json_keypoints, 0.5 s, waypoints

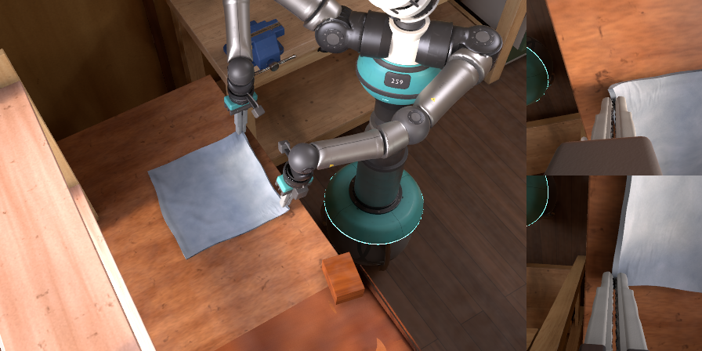R 232 -399 49, 3 -8 -100, 71 -70 8, 3. L 432 -217 46, -4 -22 -98, 68 -72 13, 2. Camera 1193 5 1350, -52 -19 -83, -27 96 -5
{"right": {"points": [227.9, -389.5, 168.8, 223.9, -390.6, 48.3, 240.1, -406.4, 50.0]}, "left": {"points": [437.6, -190.9, 163.3, 440.0, -224.9, 47.7, 424.8, -208.9, 44.8]}}

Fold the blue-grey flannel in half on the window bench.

{"right": {"points": [218.7, -367.1, 227.6, 221.1, -361.1, 107.3, 236.6, -375.1, 108.7]}, "left": {"points": [420.3, -148.8, 223.5, 428.0, -183.7, 108.5, 413.7, -170.2, 105.2]}}
